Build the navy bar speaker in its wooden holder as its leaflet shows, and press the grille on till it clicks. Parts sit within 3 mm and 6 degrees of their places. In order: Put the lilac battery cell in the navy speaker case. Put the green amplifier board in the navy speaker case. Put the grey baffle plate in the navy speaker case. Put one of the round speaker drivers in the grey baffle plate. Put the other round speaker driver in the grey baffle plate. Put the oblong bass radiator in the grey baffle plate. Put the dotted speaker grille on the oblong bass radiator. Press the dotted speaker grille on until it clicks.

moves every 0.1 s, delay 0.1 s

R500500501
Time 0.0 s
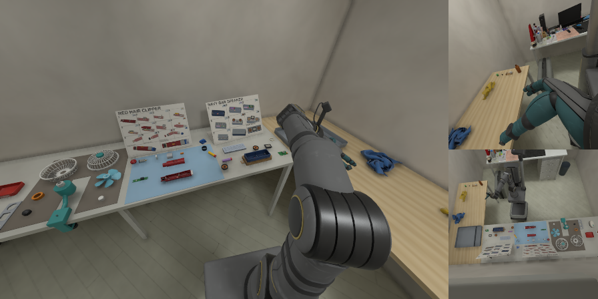C540 R594579339582545536524531408080t513490603i518589604m503590605e534549270 E490540

E510501
E535503
E564505
E582506
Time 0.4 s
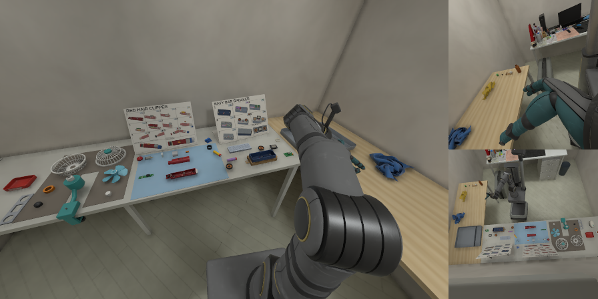C541 R602580332583545534521531407080t513490603i518589604m503590605e539550265 E496541

E578506
E554504
hold
hold
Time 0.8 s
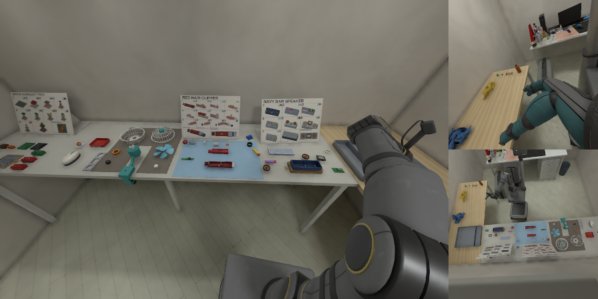C541 R632578303589545508492531405080t513490603i518589604m503590605e552548257 E511542

hold
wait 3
E498500
E481501
E452504
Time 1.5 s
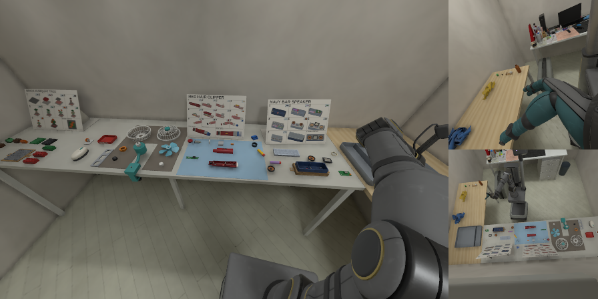C542 R631576294589545503487531406080t513490603i518589604m503590605e549546253 E512542

E422506
E405507
E409506
E434505
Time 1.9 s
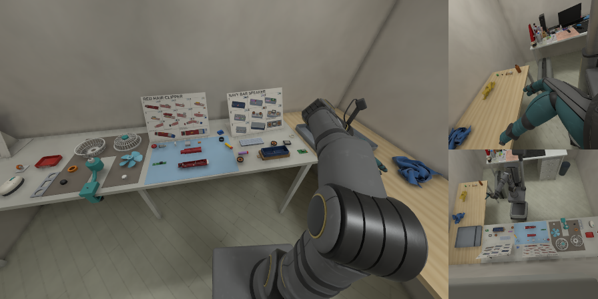C543 R612579323586545526513531406080t513490603i518589604m503590605e543549262 E491543

hold
hold
hold
hold
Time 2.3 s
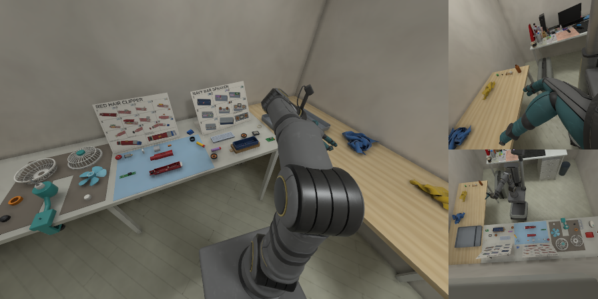C544 R584578348578545544532531411080t513490603i518589604m503590605e530548274 E484544

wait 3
R501502500
R501508500e500508500
R500516500e500516500
R500525501e500524500
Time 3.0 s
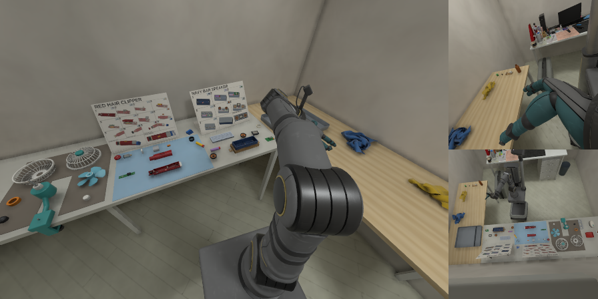C544 R583580349578545544533531411080t513490603i518589604m503590605e529549274 E484544

R500532501e500528500
R500534501e500529500
R500532501e500529500
R500530501e500529500
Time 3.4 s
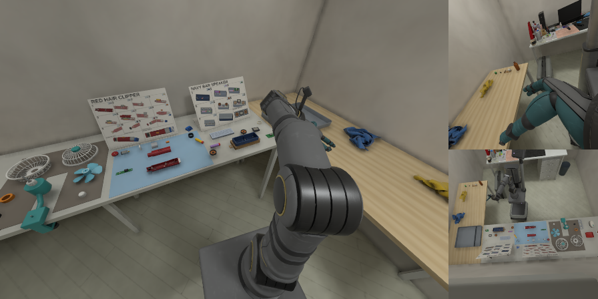C544 R588578353578545544533531411080t513490603i518589604m503590605e535545279 E484544

R500528501e500529500
R500529500e500529500
R500528500e500529500
R500529500e500529500
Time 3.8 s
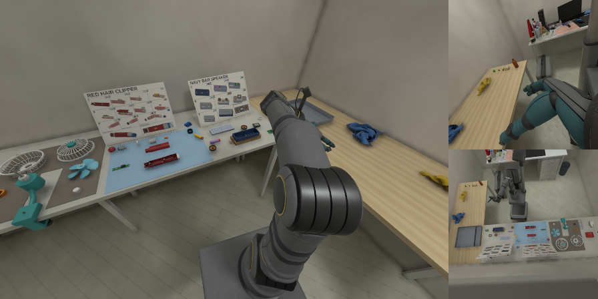C544 R583582351577545545534531411080t513490603i518589604m503590605e530550276 E484544

R500528501e500529500
R501528501e500529500
R501524501e500529500
R501517500e500524500
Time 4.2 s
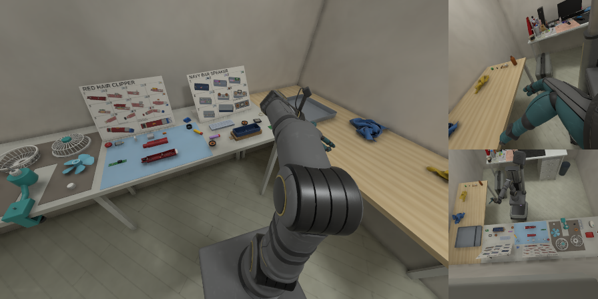C544 R583581351578545545533531411080t513490603i518589604m503590605e529550276 E484544

R500509500
hold
hold
R500501501
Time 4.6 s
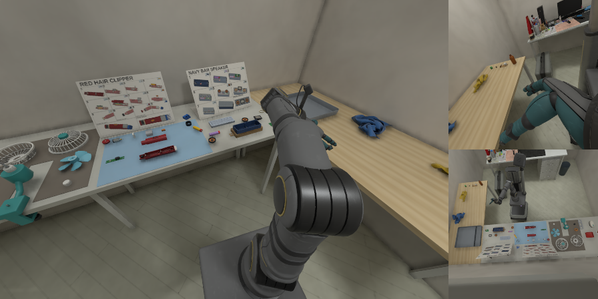C543 R584576352577545546534531411080t513490603i518589604m503590605e532546277 E484544

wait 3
Ri498500500m500490501
Ri497500500m500463490
Ri496500500m501450470
Ri497500500m502462461
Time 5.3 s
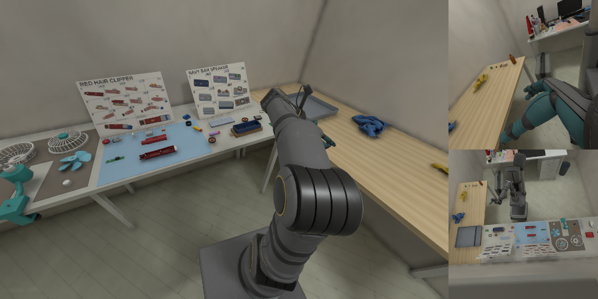C543 R584576353577545546534531411075t513490603i516589604m503565602e532546277 E484544

Ri498500500m502482469
hold
Rm500498494
Rm500499496
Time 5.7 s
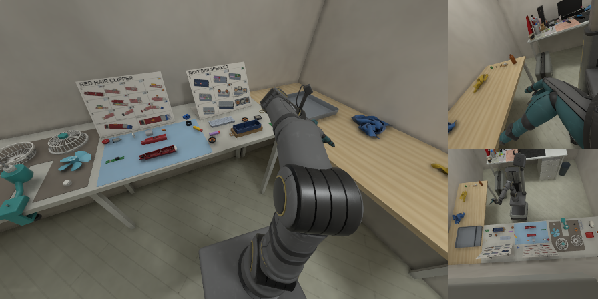C543 R584576353577545546534531411061t513490603i513589604m505537566e532546277 E484544

R500500501
R501498506501498498500
R503496514502493496500
R504492527504487492500
R504488541506480488500
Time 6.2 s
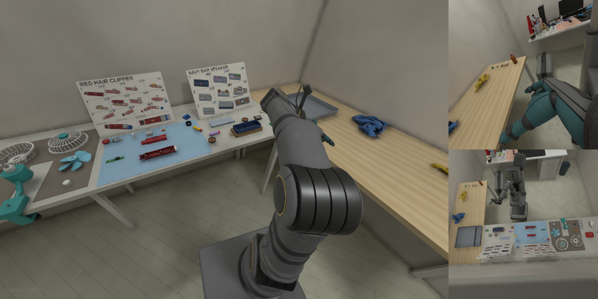C543 R585575355576542549538531413060t513489603i513589604m505536562e532546278 E484544

R500483556507472485500
R493479569507464482500
R481476581507456479500
R464476589505449477500
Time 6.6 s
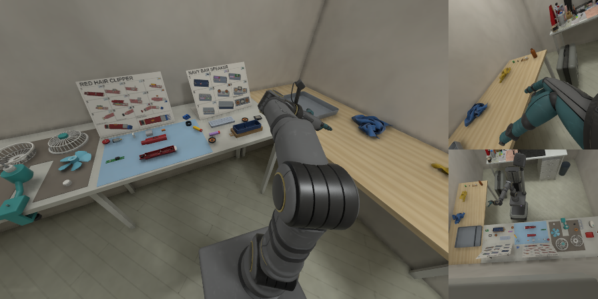C543 R584569373564527572566529431060t513489603i513589604m505536562e532546280 E484544

R444480592502442476500
R423488590498437476500
R403501581493432476500
R387517566487430476500
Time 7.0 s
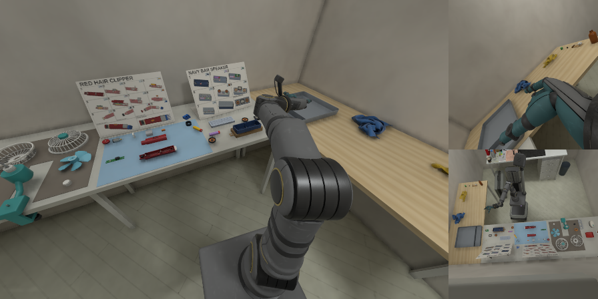C543 R566563401517514598598509482060t513489603i513589604m505536562e532547283 E484544

R377535546481429476500e504502509
R378550523477430475500
R396550506475435475500
R423541494476442474500e511504513
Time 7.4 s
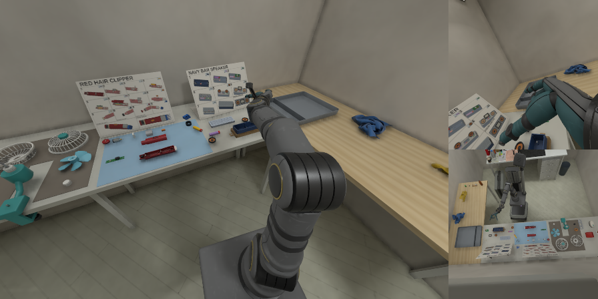C543 R527573415454535581584488553060t513489603i513589604m505536562e533547286 E484544

R452532486476450474500e514505515
R479527481477458474500e516505514
R499525477477466475500e516505513
R513523476478473476500e516505511
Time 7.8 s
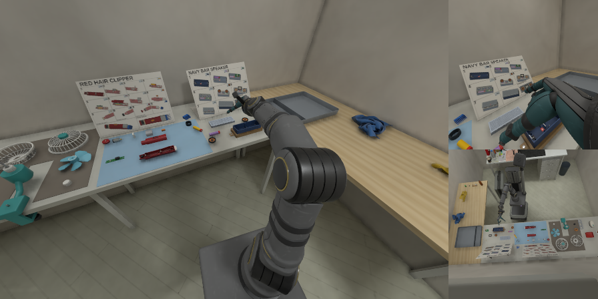C543 R511585410436566538541488590060t513489603i513589604m505536562e537549290 E484544

R522519476480480479500e514505508
R524515479484486482500e512504506
R522511483487491487500
R516507489491494491500
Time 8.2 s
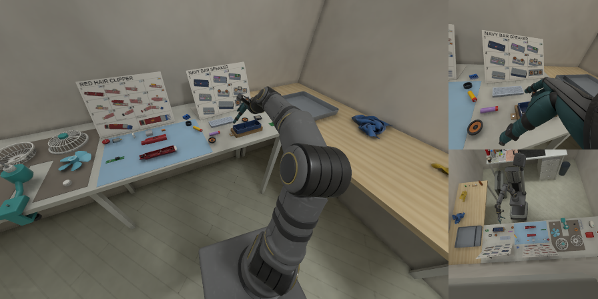C543 R516591402446583512520499598060t513489603i513589604m505536562e540550292 E484544

R510504494
hold
hold
hold
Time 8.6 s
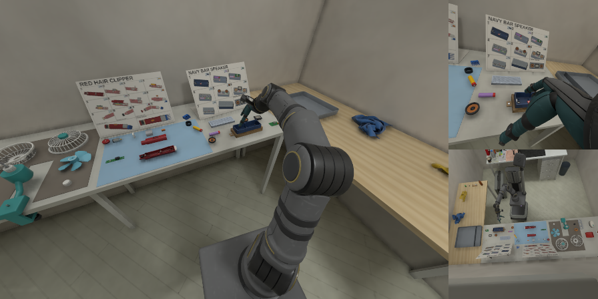C543 R520593399452588503515505599060t513489603i513589604m505536562e541550293 E484544

hold
R498500502500498500500t500502501i500498501
R496501503500497499500t500507501i500493501
R494502505501495499500t500512501i500489501
R493503506501495499500t500512501i500489501
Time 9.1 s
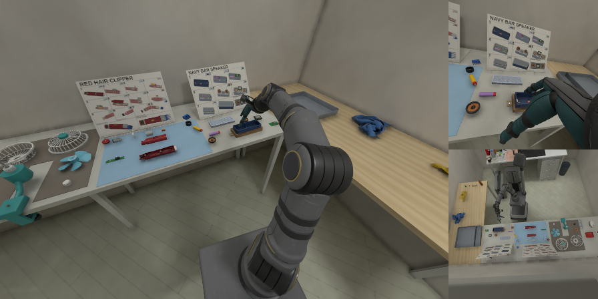C543 R519593400453588502513505599055t513492604i513584605m505536562e542551294 E484544

Ri500487500
Rt500506499i499488500
R499500501500499500500t500503498i500489500
Rt500507499i500493500
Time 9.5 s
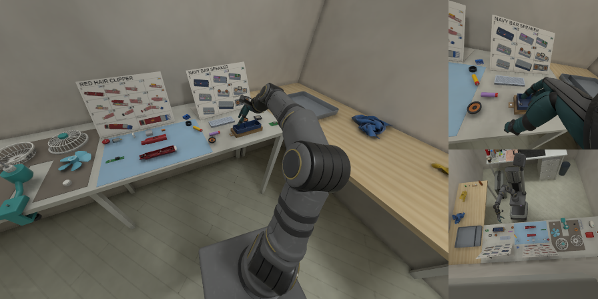C543 R518594401453588501510505599034t513505605i513567605m505536562e542551296 E484544

Rt500510500i500495500
Rt500511500i500496500
Rt500505500i500492499
Rt500499500i500498500 B503497503
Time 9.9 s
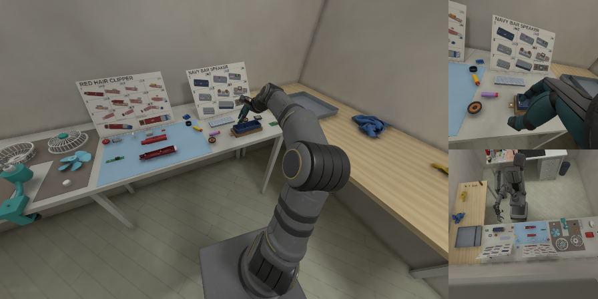C543 R518594401453588500509505599021t513515605i513561605m505536562e543552296 E484544

Rt500503500 B512489512
Rt501517496i502486496m500500499 B525478524
Rt500502500i500501500m500501500 B534470534
Rt499499500 B537468536
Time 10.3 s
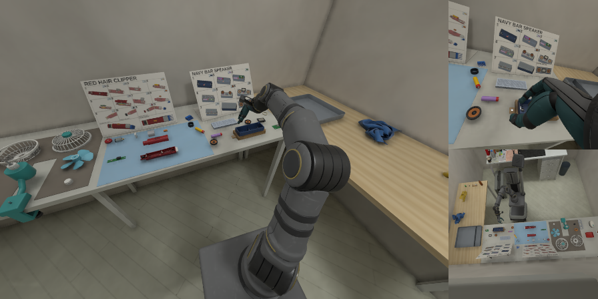C544 R517600407453588501509504599009t513523603i514553604m505536562e541558300 E484544

Rm500500501 B533471532
R499499500 B524480523
B511491512
hold
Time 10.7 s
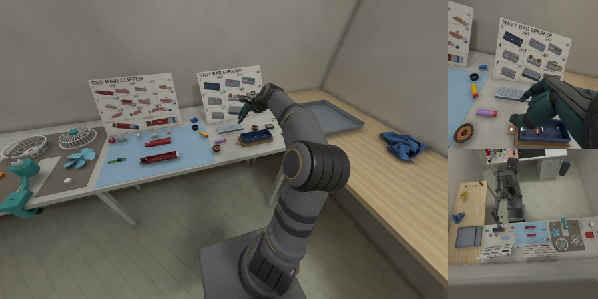C544 R519596403453588500510505599018t512518604i513561605m505537563e543554298 E484544

hold
hold
hold
R497505504500497500500
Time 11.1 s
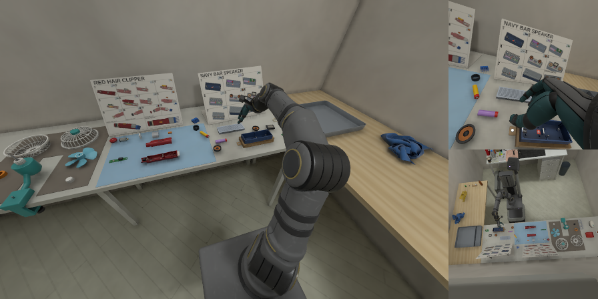C544 R517595400453588501510505599018t512518604i513561605m505536563e542553295 E484544

R494511507501494499500
R491521511501489499500
R489529514502485498500
R487537516502482498500
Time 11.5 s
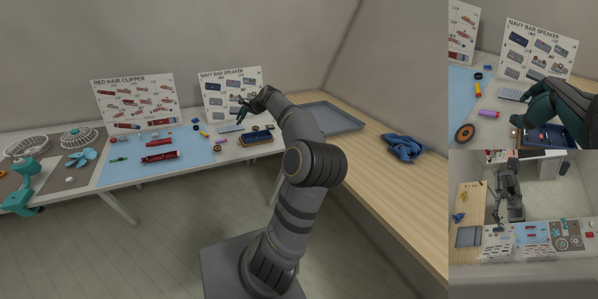C544 R516599402454589498503504600018t512518604i513561605m505536563e543554297 E484544

R485542517503480498500
R484545517503480498500
R484546515503482498500
R485541512502486499500
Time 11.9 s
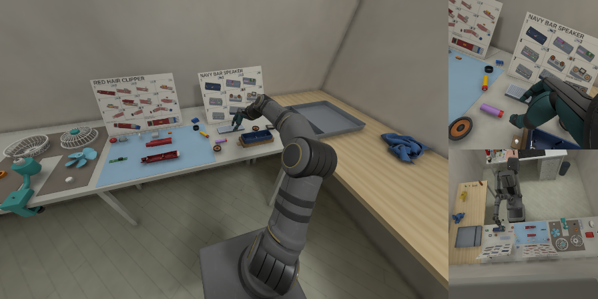C544 R511614407458590490480501598018t512518604i513561605m505536563e548563309 E484544

R487534509501490499500
R491522505
hold
hold
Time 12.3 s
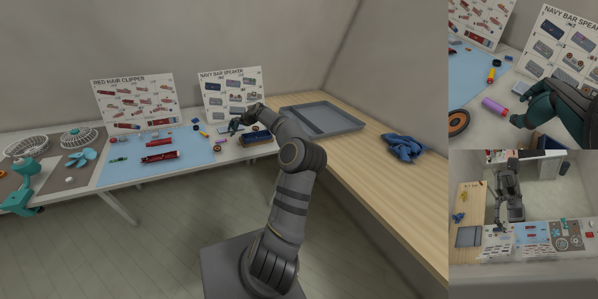C544 R507622409459591487472501596018t512518604i513561605m505536563e548568314 E484544

R500501500
hold
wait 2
R492504498
R484508496501500500500
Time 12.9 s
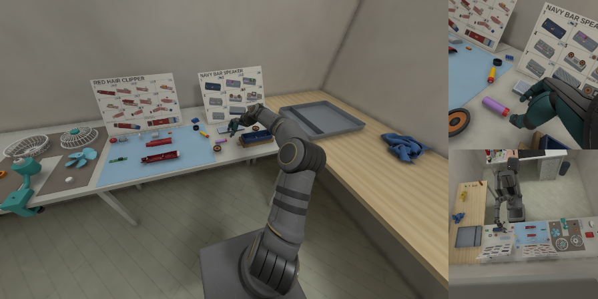C544 R507623409460591487471501596018t512518604i513561605m505536563e548568314 E484544

R474515493
R470519492
R474522493
R482522495
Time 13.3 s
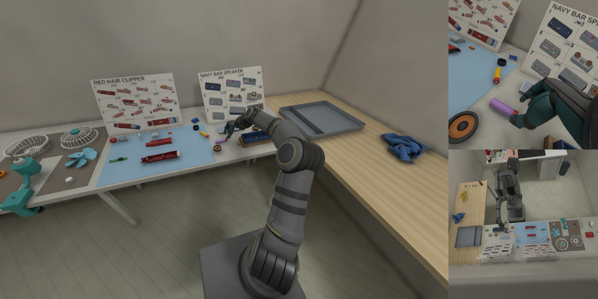C544 R501626407460591488471500596018t512518604i513561605m505536563e547568314 E484544

R490519497
R494515498
R497509499
hold
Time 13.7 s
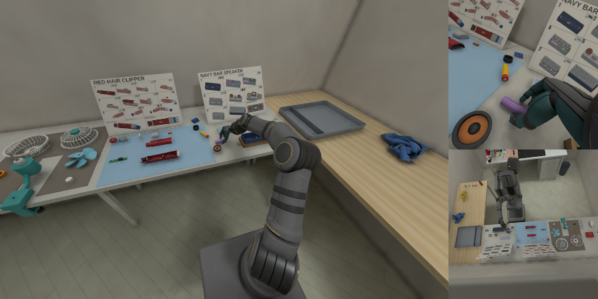C544 R496633406460591488471500596018t512518604i513561605m505536563e546568315 E484544

hold
hold
R500498500t501502500i500498500
R500495500t500504500i499495500
hold
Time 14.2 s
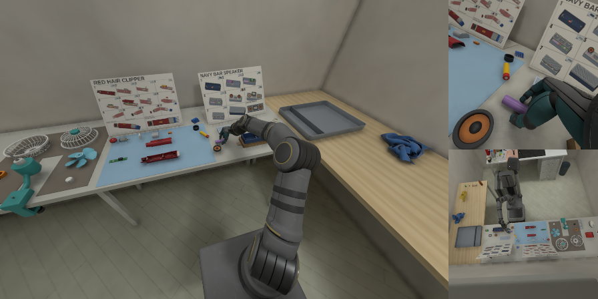C544 R496633406460591488471500596017t513519604i513560605m505536563e546569315 E484544

Rt500504500i500495500
R500498500t500503500i501495500
Rt500503500i501495500
Rt500503500i500495500
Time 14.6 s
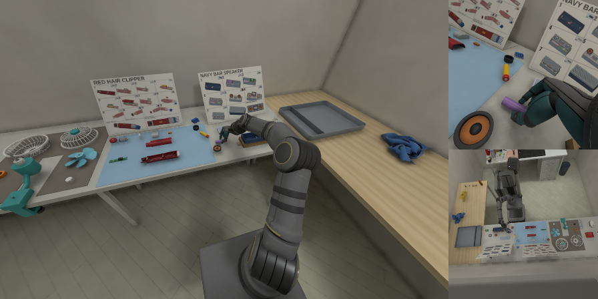C544 R496632406460591488471500596009t513523604i513554605m505536563e546568315 E484544

Rt500503500i500495500
Rt500499500i500499500
Rt500504499i501494498m500500499
Rt501510497i502490496m500500497
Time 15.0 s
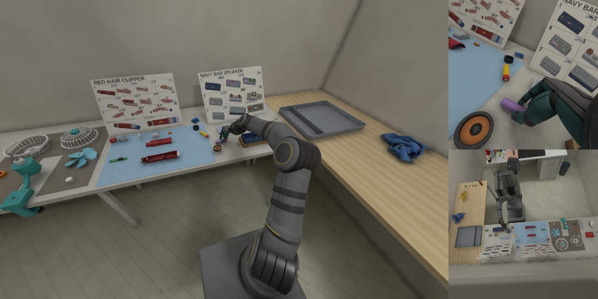C544 R496632406460591488471500596007t513523604i513551606m505536563e546568315 E484544

Rt501514496i502487495
Ri502489496m500500497
Ri502489496m500500497
hold
Rm500500497
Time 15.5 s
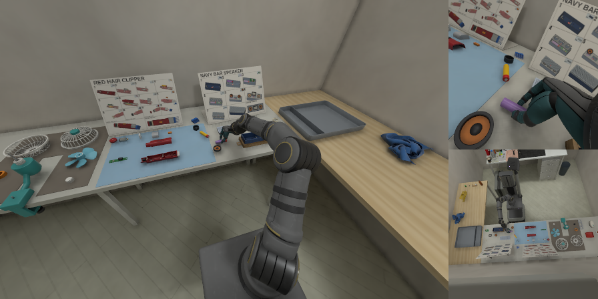C544 R496632406460591488471500596005t513525604i514549605m505537558e546568315 E484544

hold
hold
R507492503500500502500m500500498
R516483505499501504500
R529470509499501506500
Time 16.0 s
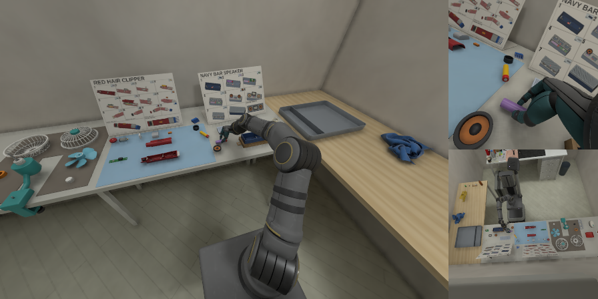C544 R497631406458590488471500596005t512525604i514549605m506537555e547568315 E484544

R541463510498501505500t502513496i501488496m500501498
R554467507500500499500
R562476501502499493500
R567487497503499488500
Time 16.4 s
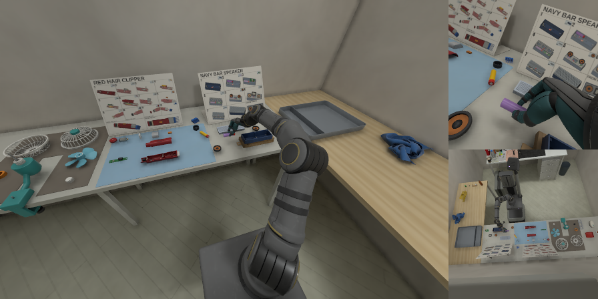C544 R512621409457590488472500596005t513526604i513549605m506538553e551568313 E484544

R567493496504499487500
R560497497503500489500
R548499498502500492500
R531499499
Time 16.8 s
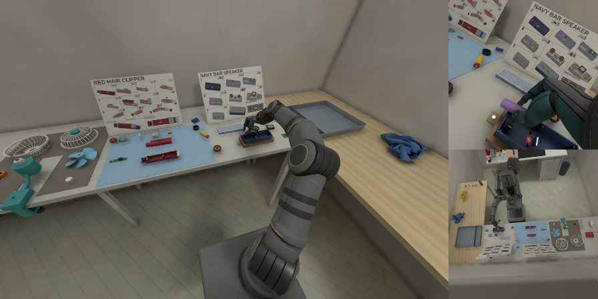C544 R529619408467594491471499596005t513526604i513549605m506538553e554567311 E484544

hold
R507500500
hold
hold
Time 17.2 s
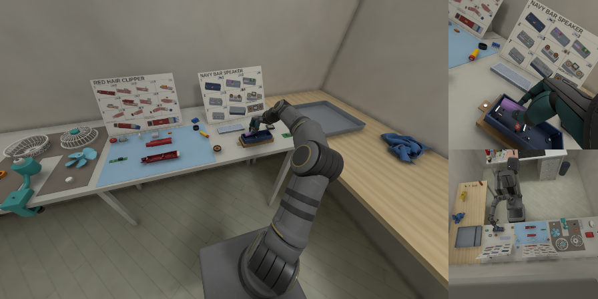C544 R535619408470595491471500596005t513526604i513549605m506538553e555568310 E484544

hold
hold
R501506500500502500500
R501512499501503500500
R502517499501504499500
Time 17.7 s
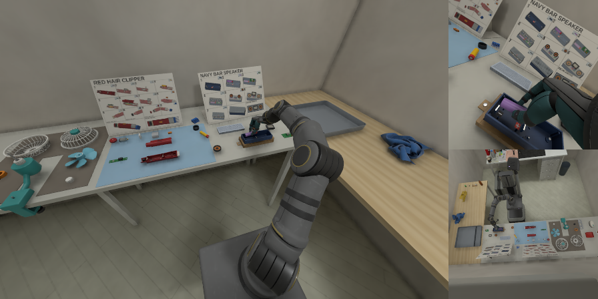C544 R535621408470595492473499596005t513526604i513549605m506538553e555567310 E484544

R501517499
R501514499
R500510500500501500500
R499507499
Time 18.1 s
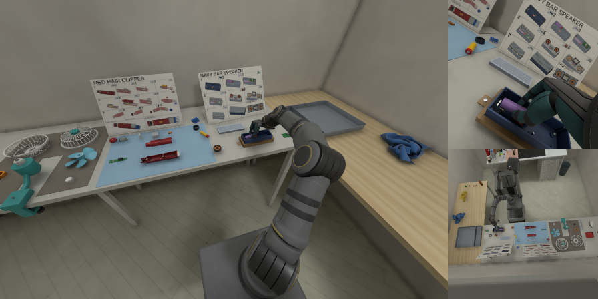C544 R536626408471595493475499597005t513526604i513549605m506538553e556567309 E484544

R498504500
R498501499500500501500
R498500500499500502500
R499500500499500504500
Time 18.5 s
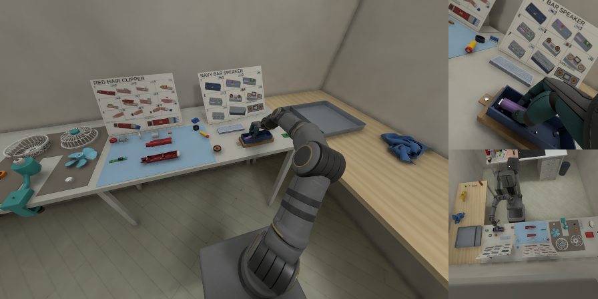C544 R535626408470595493475499597005t513526604i513549605m506538553e556567309 E484544

R500501500498500506500
R501501500498500507500
R502501501498500507500e511510503
R502501501498500507500
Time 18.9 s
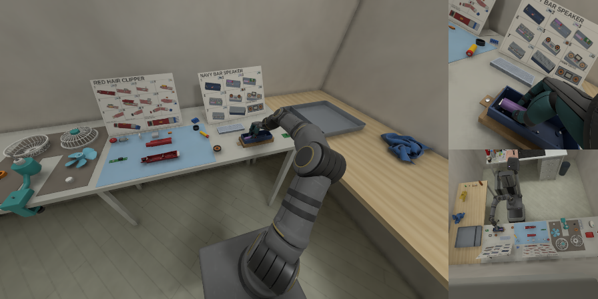C544 R535627408464593491475499597005t513526604i513549605m506538553e558569310 E484544

R502502501
hold
R501501500
R501500500500500501500
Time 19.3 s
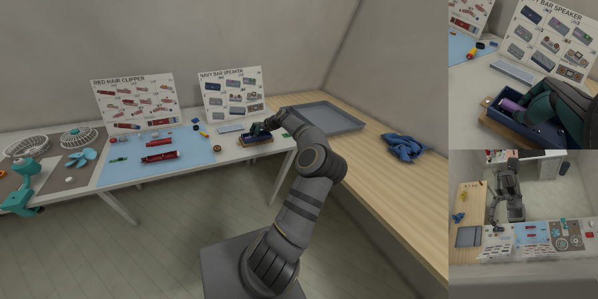C544 R535627408460591490475500597005t513526604i513549605m506538553e560571311 E484544

hold
hold
hold
Rt501506498i501494498
Rt501500500i500499500
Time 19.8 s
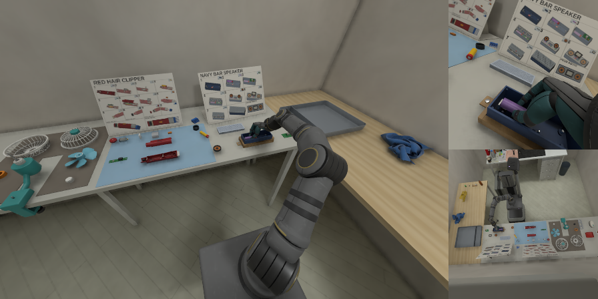C544 R536627408459591490475499597005t513526604i513549605m506538553e560571311 E484544

Rt500499500i500501500
Rt500498500i500502500
hold
hold
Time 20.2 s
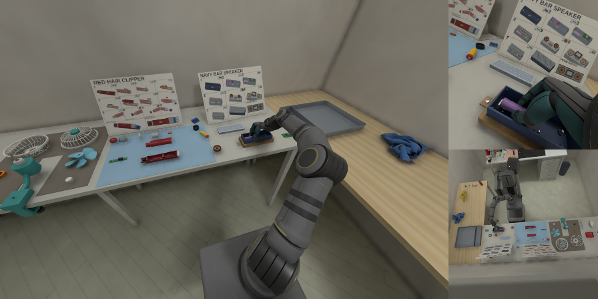C544 R536627408459591490475499597006t513525604i513550605m506538553e560571311 E484544

Rt499498500i499502500
Ri499503500
Rt499497500
R500500500i499504500
